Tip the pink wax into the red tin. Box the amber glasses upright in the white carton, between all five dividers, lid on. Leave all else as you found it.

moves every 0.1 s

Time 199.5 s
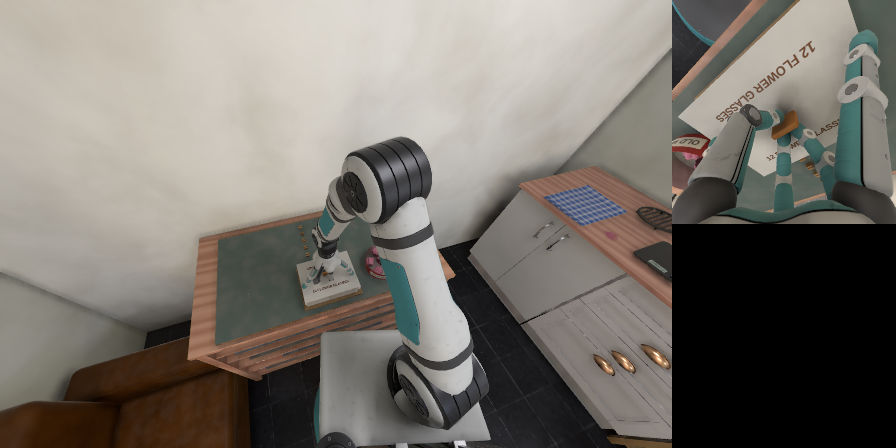C551 R488702354500600500472500596009t500487646i600467640m508510647r493510647l411471645e514551311

R501471496t500488500i509497493m506509500r494508500l487496492
R502461493t500487501m507510500r493510500l484495489
R502459484t500488501i505499496m507510500r493510500l486495489
R502464477i504499496r494508500
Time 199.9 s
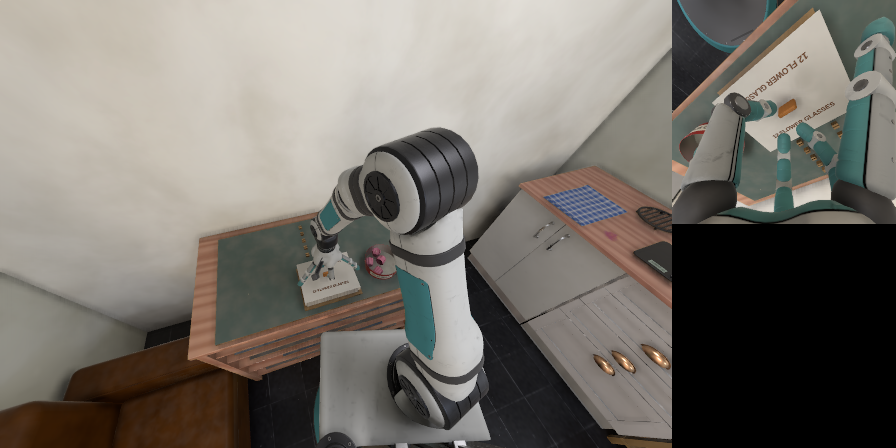C551 R489687351500600500472499596035t500472646i608465634m514520647r486519646l395466635e519542299

R501474479t500497500i505499496l494498495
R501485485l496499497
R501494493i504499497
R501498498
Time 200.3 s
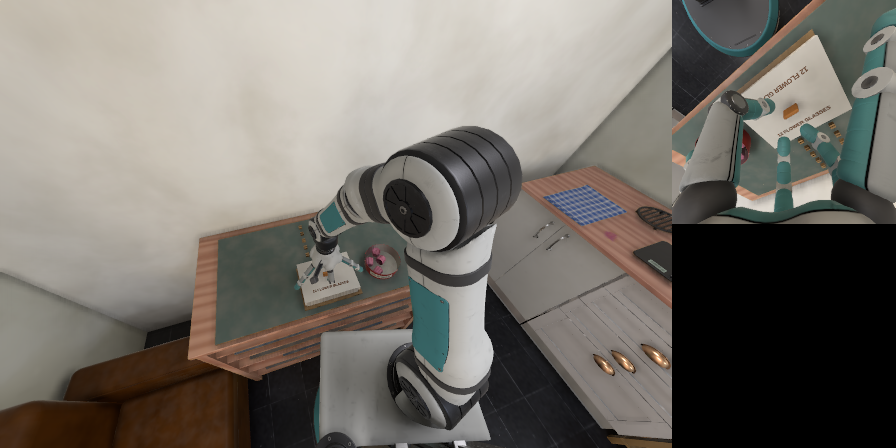C551 R488680345500600501472499596044t500469646i612464630m518524647r482524647l388463630e523537291

hold
hold
hold
hold
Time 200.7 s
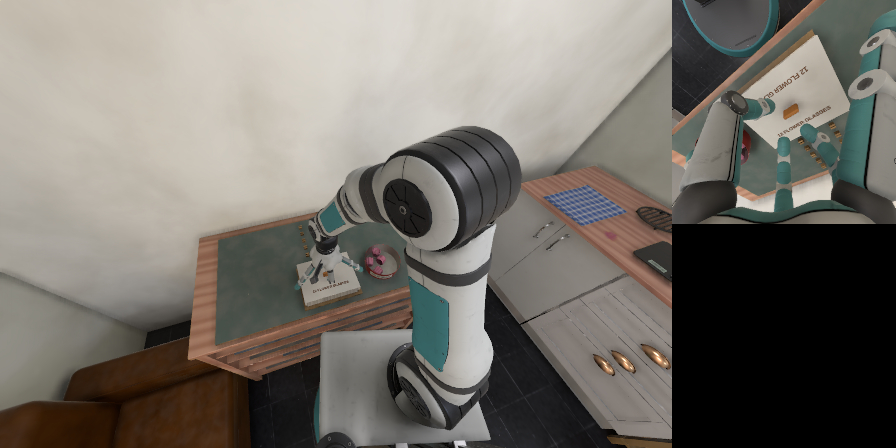C551 R488680345500600500472500596045t500469646i612464630m518524647r482525647l388463629e523537291

hold
hold
hold
hold
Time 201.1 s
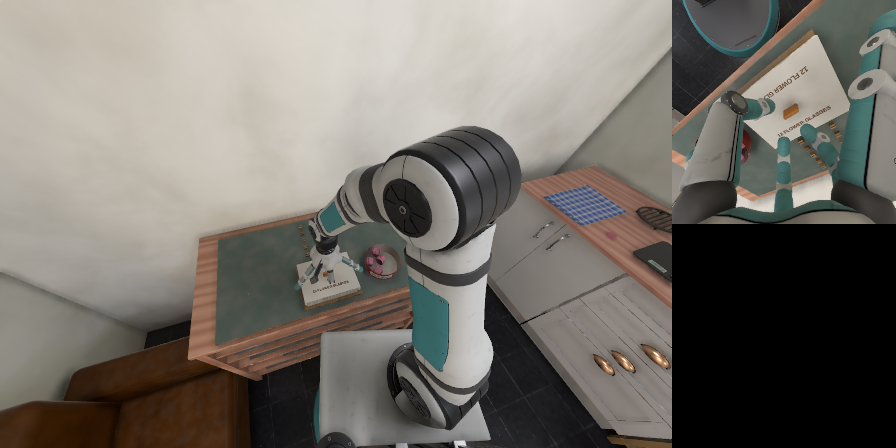C551 R488680345500600500472500596045t500469646i612464631m518524647r482525647l388463630e523537291

done
